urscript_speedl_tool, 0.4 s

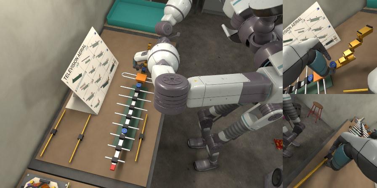R 195 1088 1023, -1 100 -1, 1 -1 -100, 14, tips 24 34 153, 25 81 154, 9 56 78. L 48 1006 931, 0 100 1, 97 0 -24, 21, tips 22 -28 154, 23 -83 154, 9 -54 93. Base. Camera 1119, 4 80 59, 100 -5 0

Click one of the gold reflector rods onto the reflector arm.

speedl(in_tool([0.000, 0.000, 0.000, 0.00, 0.00, 0.00]), a=5) # right
rq_move(255) # right
set_thumb([0.000, 0.000, 0.000]) # right
set_index([0.000, 0.000, 0.000]) # right
set_middle([0.000, 0.000, 0.000]) # right
speedl(in_tool([-0.013, -0.013, 0.001, 0.00, 0.00, 0.00]), a=5) # left
rq_move(248) # left
set_thumb([-0.004, -0.011, -0.003]) # left
set_index([0.000, 0.000, 0.000]) # left
set_middle([0.000, 0.000, 0.000]) # left
set_base([0.000, 0.000, 0.000])
